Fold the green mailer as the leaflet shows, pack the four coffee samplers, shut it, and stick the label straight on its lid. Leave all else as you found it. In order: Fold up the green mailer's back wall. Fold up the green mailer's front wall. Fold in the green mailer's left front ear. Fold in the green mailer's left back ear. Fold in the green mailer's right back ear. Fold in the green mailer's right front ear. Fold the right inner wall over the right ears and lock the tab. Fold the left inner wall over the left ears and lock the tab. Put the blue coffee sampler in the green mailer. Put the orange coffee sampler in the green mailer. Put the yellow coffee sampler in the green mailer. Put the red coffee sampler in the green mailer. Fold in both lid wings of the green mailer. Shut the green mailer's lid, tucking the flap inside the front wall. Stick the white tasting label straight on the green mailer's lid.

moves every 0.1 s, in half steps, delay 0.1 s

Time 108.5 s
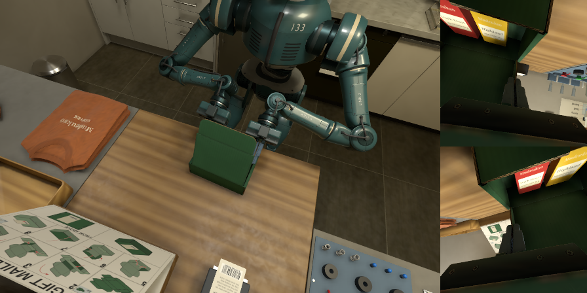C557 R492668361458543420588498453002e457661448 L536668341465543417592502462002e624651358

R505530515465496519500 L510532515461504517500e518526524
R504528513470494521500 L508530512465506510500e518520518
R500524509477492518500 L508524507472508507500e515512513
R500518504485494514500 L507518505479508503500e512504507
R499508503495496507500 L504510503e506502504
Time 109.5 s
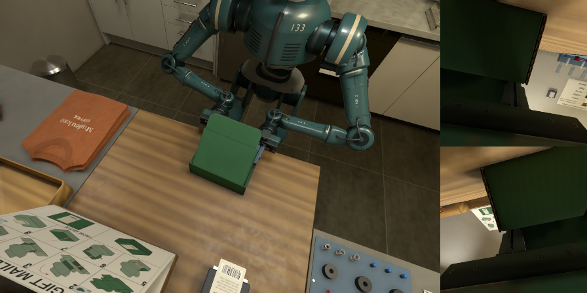C557 R493676365459506409591501459002e456665461 L539675345456506410590498456002e630657364

hold
L500504500502500499500
hold
R503498505
R509496522
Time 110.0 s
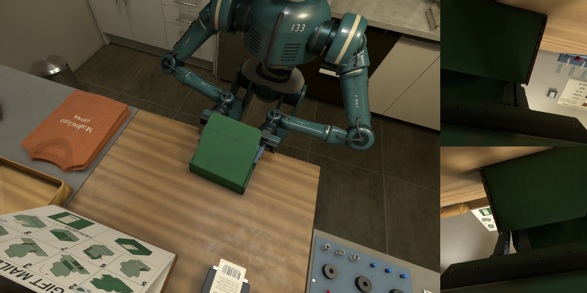C557 R493676365460507409591501460016e456665461 L539675345456506410590498456002e630657364

R516498541
R523496551
R510496548504498498534
R462494532514484493500e440438547
R426490512526474490500e407390556
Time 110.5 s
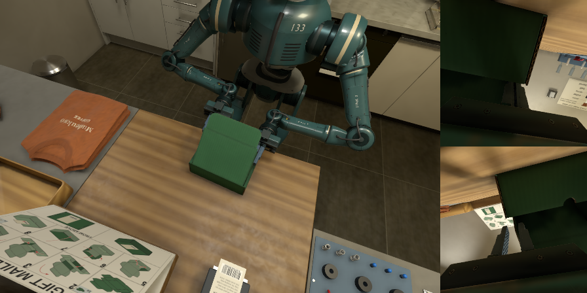C557 R496675377462510408592501462026e456666467 L539675345456506411590498456002e630657364

R432482488535474490500e421388534
R455476471539478492500
R462472463541480493500
R468470467541478493540
R479466475539474497500
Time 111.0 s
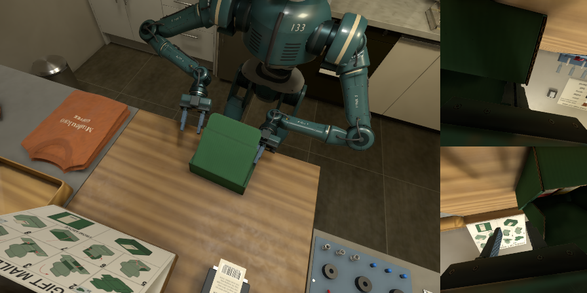C557 R480669371485544412599503484050e438639473 L539675345456506410590498456002e630657364

R486464480538472501500
R489464481541470502500
R497456486542464504500
R508448494542456509500e496456455
R515442499542450513500e503466441
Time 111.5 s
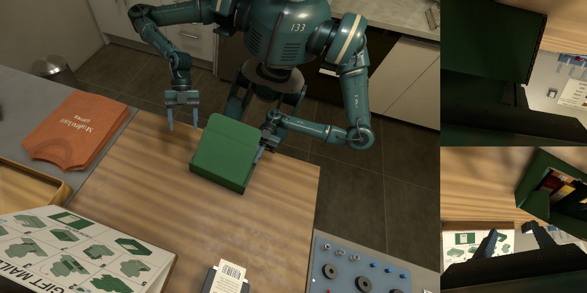C557 R477655366509577436598506520079e433618464 L539675345456506410590498456002e630657364

R528438498546442518500
R544438494547436524500
R570452488541432534500
R591472481533434542500e569440362
R606488471524440544500e587438369
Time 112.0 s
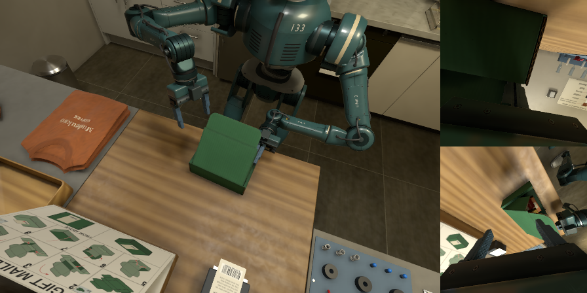C557 R490642364513596476571508570090e439608440 L539675345456506410590498456002e630657364

R610502466516448541500
R594516465508468525500
R570520470500488509500
R539516483
R516508492
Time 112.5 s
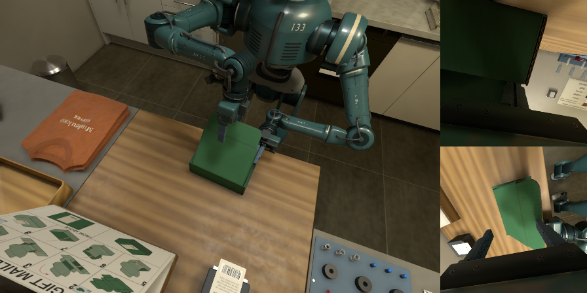C557 R514643355494599487542514590090e461599412 L539675345456506410590498456002e630657364

R505502496
R502500499500500500500
hold
hold
R500514500
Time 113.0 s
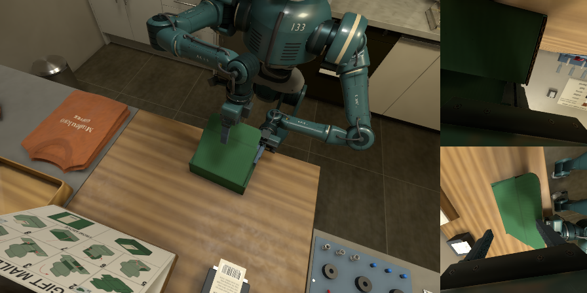C557 R515644355494599487542514590090e463600411 L539675345456506410590498456002e630657364

R501526502
R503534507
R504538513500500500495
R503544512 L499502498
R502550508500500500486
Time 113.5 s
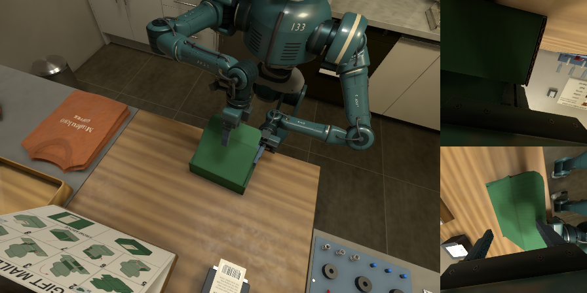C557 R516651357494599487542514590086e462603411 L539675345456505410590498456002e630657364

R498552501e496518502
R496548495500502500483
R496542491509502496500
R493536486514500493483
R491524482496500502500
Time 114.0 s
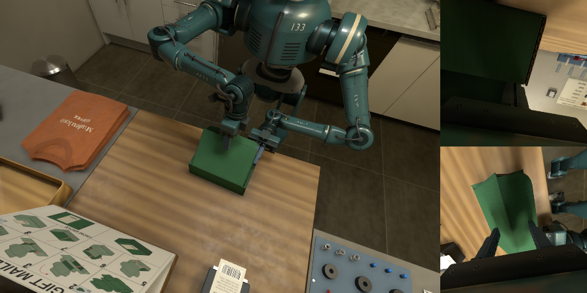C557 R517662357498600494542507590057e462609411 L538675344457506410590498457002e629657364

R489514483475500512488
R491510486466500517500
R490506485464502517485
R490504485464502517500
R490502485466500517500
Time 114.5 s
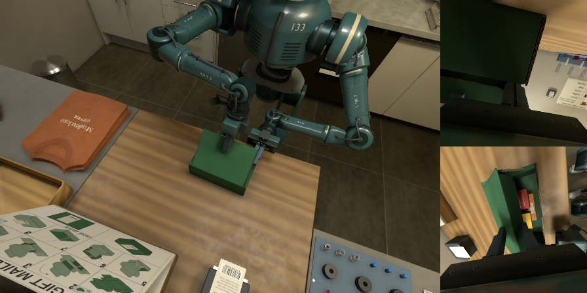C557 R515665354486595471540532586029e461609412 L538675344457506410590498457002e629657364

R495502489478500509500
hold
hold
hold
L502502504502504499514
hold
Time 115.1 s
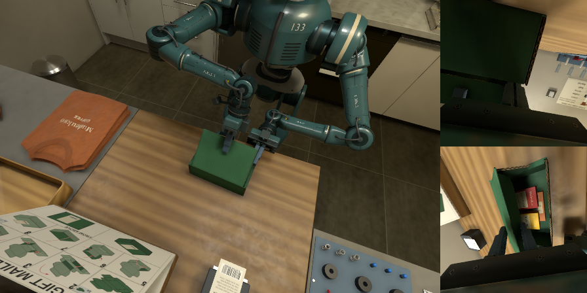C557 R514666353482589459538545581029e460609412 L538675344457506410590498457002e629657364

hold
hold
R497502499 L504500509
R497502499500500500497 L513498527
R497502499500500500496 L521498543
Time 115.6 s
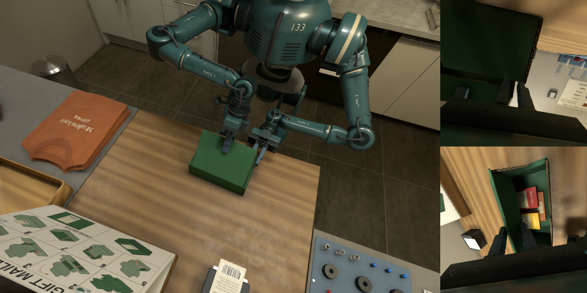C557 R514665352481589459538545581029e460609412 L539675346456507411589498455016e630657364

R497502499501500502509 L525496552e506514513
R499506503497502504500 L542496531e528498507
R501510506489502505500e502498499 L566496486e566466499
R503518510482500509500 L571494445493506486508e589432490
R503524512477500511500 L554486423483516460500e586408485
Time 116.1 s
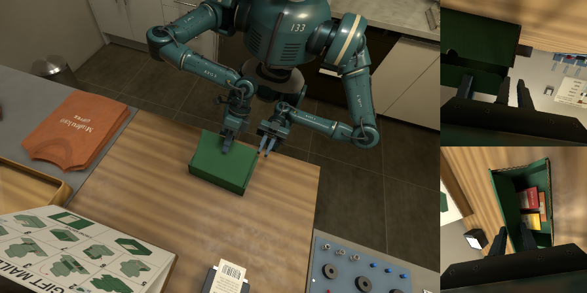C557 R514666353479587455537549579029e460609412 L550674353456507411590498455016e639656366

R504530513473500513500 L529482413477522440500e569400482
R506536513468500516500 L505480413473524431500
R505538511466500517500 L489482412471526427500
R504536509467500514500 L481484405473526426500
R503528505476500510500 L471486394474526433500e488442475
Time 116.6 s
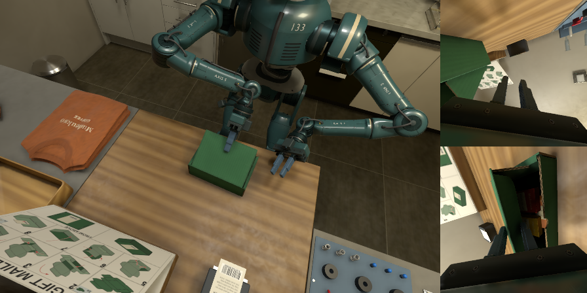C557 R516674356467564431527577558029e465617410 L556670327443518420556438446024e655629361

R501514502489500505500 L457492388478524442500e462448463
L448496388481520447500e441458457
L443498388482518453500e428464457
L441500388483516455500e415456457
L440502389483516455500e401456461
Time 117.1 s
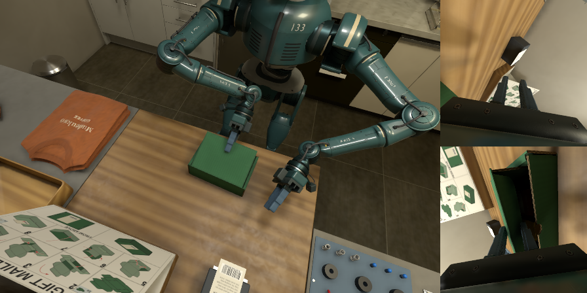C557 R516676357465557426524582552029e466619409 L545668299440532427510412454024e644619352

L447500399485514460500e404456471
L459502420489510468500
L472502447492506479500
L484502477497504488500
L495504494
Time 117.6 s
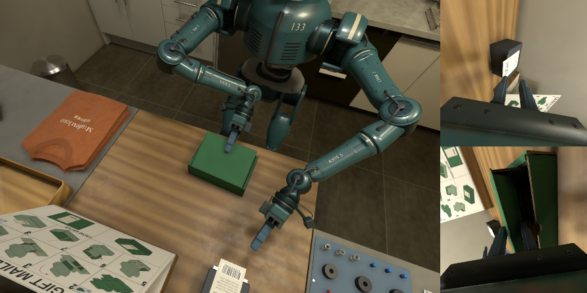C557 R516677357465557426524582552029e466618409 L532668274443541429476409466024e621609345

hold
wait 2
R500502500
hold
L498504501
hold
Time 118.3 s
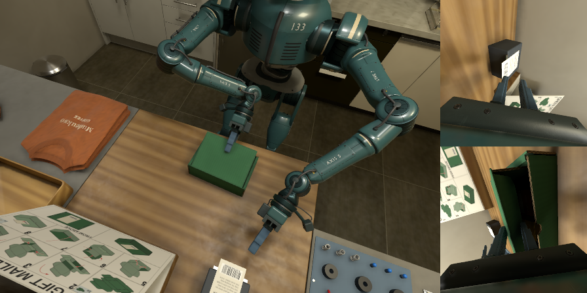C557 R516677357465557426524582552029e466618409 L531668274444543429474410467024e619608345

hold
hold
R498506496539500483509
R497508495577498467514e459508531
R499504498584498462500e467530529
R501502506577498462513
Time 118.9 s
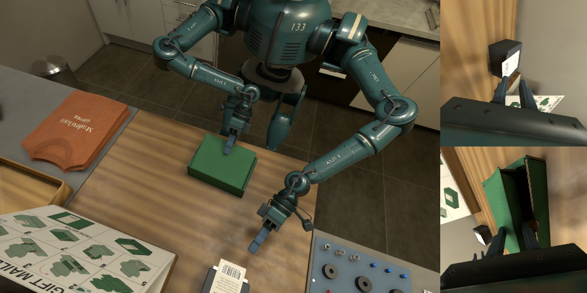C557 R516677356473579445533561572039e462618412 L531668274444542429474409467024e619608345

R508502512570498466500
R509508514563500469507
R509514514553500476500
R505514511539500483500
R504516509523500489500
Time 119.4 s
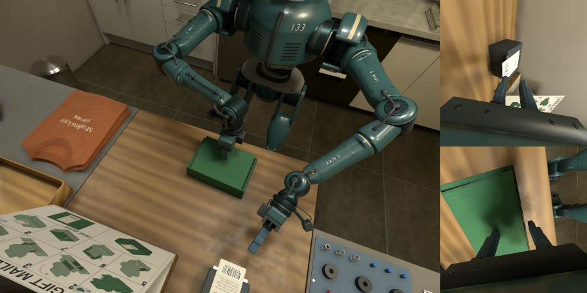C557 R517679359502600504541496591060e464622411 L531668274444543429474410467024e619608345

R503516507514500493500
R503514505 L500500500
R501508502504500500503
hold
hold
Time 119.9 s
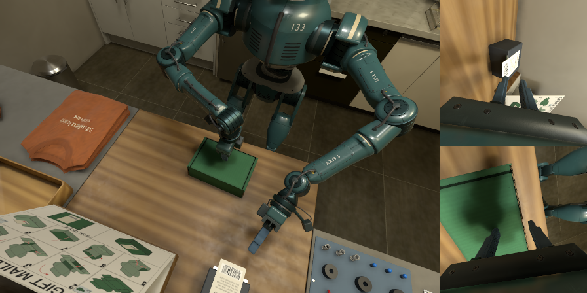C557 R518681360508598516541482589062e467625410 L531668274444542429474409467024e619608345

hold
hold
R488472499498512501466 L479532494484480508500
R472440498496528502500 L457562490470460517500e426612507
R450448493495552504500 L454566487471458518500
R432474493492572506500e454482533 L457546481475464517500
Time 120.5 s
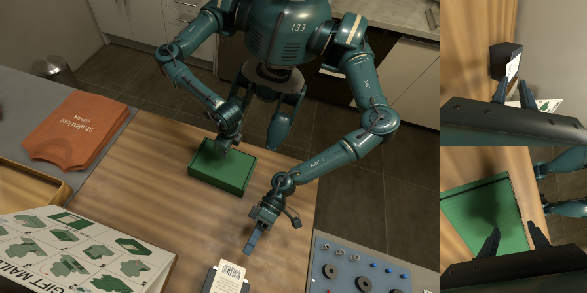C557 R514673360509599513555484582048e462621412 L525677272456528415486404475024e606626347

R425486492490580507500e449484542 L469530468485478510500
R423488493490582507500 L479510461493492503500
R423488493493582508500 L491500473
R422488491493582508500 L497500493500500500476
R420488492490582507500 L500500500
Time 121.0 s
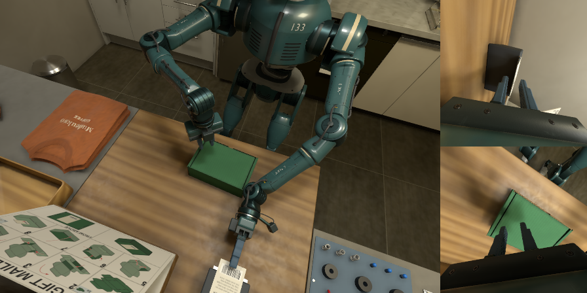C557 R495669358507600500596494529028e452619422 L519682265466517407494401484024e591635352

R423488493490580507500
R435490494492568506500e482488522
R449492496494552505500
R472498498497528504500
hold
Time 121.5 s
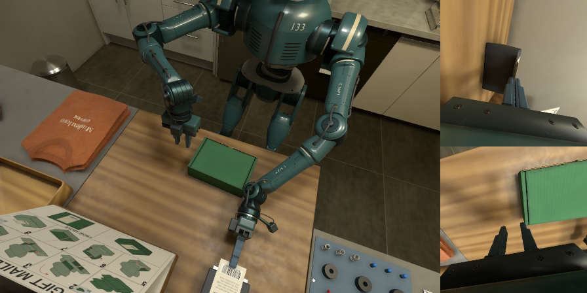C557 R475666357496599490592500460028e445616429 L519681265466516407495401485000e591634352

R499502498
hold
R500500500500500500500 L501504502
L505482511
L510454526
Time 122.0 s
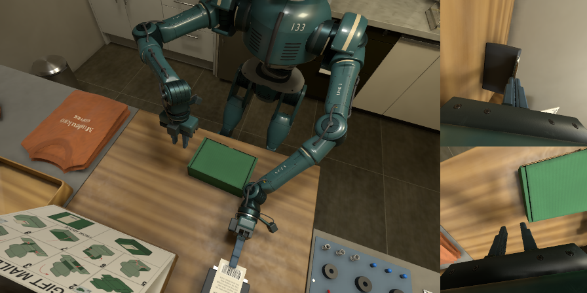C557 R474666356496599490591500459028e445616429 L519681265466516407495401485000e591634352

L517428549
L521422566
L515434591e564450485
L507450615500502500500e542462491
R500500500 L493478628e514488497
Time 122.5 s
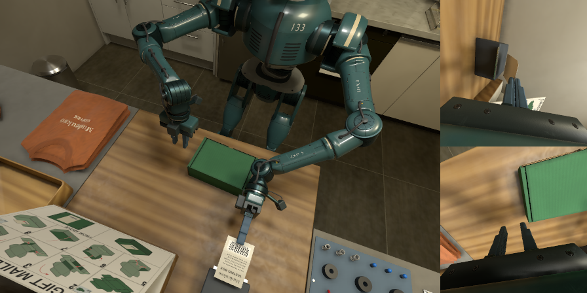C557 R474666356496599490591500459028e445616429 L523663284466517408494402484000e610620346

L482504633500502500500e487508502
L476514634500504500500
L474514635
L475516637500502500500e448532512
L473516637498504501500e437534517
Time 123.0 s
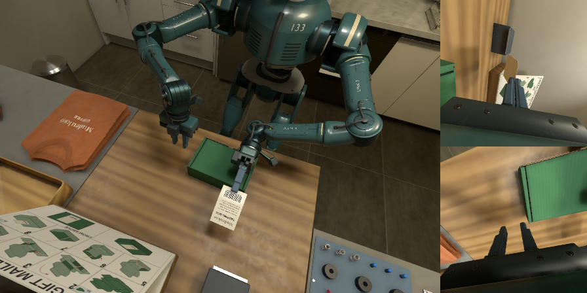C557 R474666356496599490591500459028e445616429 L519663320463518409494402483000e602626347

L475514637498504501500e432542524
L477516631e425540530
L480512610500502500500
L485508583
L491506546500502500500
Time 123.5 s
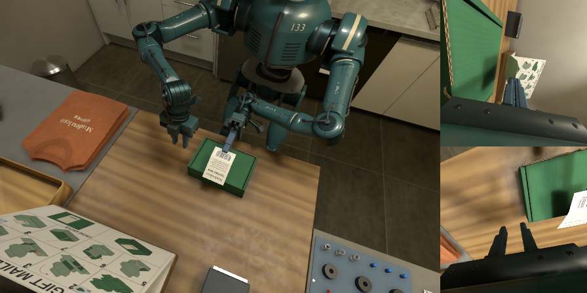C557 R474666356496599490591500459028e445616429 L513667352461517410493401484000e587634353

L496504520
hold
L498500501
hold
hold
